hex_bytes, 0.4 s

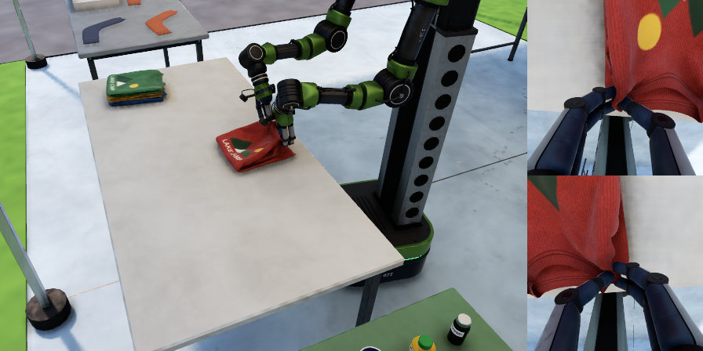R 6 850 1404, 11 99 4, -39 0 92, 0, tips 0 -9 144, 12 5 146, -12 4 146. L 71 849 1254, 11 99 5, -39 0 92, 0, tips 0 9 144, 12 -3 147, -12 -4 146. Base. Camera 912, 0 62 78, 100 0 0

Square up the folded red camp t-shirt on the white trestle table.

7C47FB88A80B855802FFF8008008008008008008008008007C07FF894808856802FFF800800800800800800800800800800800800
